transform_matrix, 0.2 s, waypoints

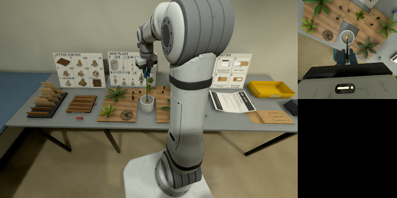R 542 -5 310, 0 0 -100, 27 -96 0, 12. Base. Camera -1 130 739, 63 -17 -75, -26 -97 0
matrix: 0.964 0.266 0.002 0.542 0.266 -0.964 0.001 -0.005 0.002 -0.001 -1.000 0.310; gripper: 0.012
base: 0.000 0.000 0.000

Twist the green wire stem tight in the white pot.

matrix: 0.533 0.846 0.001 0.542 0.846 -0.533 0.002 -0.005 0.002 0.000 -1.000 0.310
base: 0.001 0.000 0.000
